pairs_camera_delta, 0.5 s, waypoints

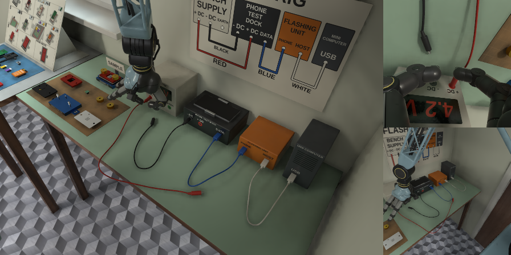R -163 -82 972, -8 56 82, -93 -33 14, 18, tips 0 -21 157, 30 123 158, 0 20 160, -30 125 157. Camera 676, 3 -72 -69

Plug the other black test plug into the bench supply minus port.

position x=+23 y=+48 z=-18 rotation rx=+2.8 ry=-10.3 rz=-8.7 grip=+3 thumb thumb_x=+0 thumb_y=-3 thumb_z=+0 index index_x=+0 index_y=+1 index_z=-1 middle middle_x=+0 middle_y=+1 middle_z=+0 ring ring_x=+0 ring_y=+0 ring_z=+0
